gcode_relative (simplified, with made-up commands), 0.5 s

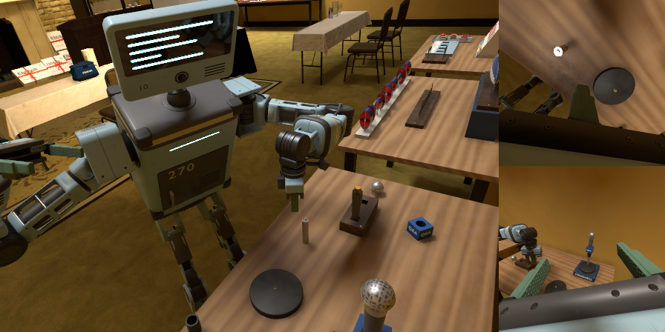R 348 -354 1329, 73 68 -7, 67 -68 30, 110. L 441 150 990, 0 -1 -100, 78 -63 0, 0. Base. Camera 1002 -315 1600, -73 43 -53, 56 82 -11

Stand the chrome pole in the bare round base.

T2 G91 G1 X-10.9 Y26.8 Z-13.0 A0.0 B0.0 C3.0 S40.0
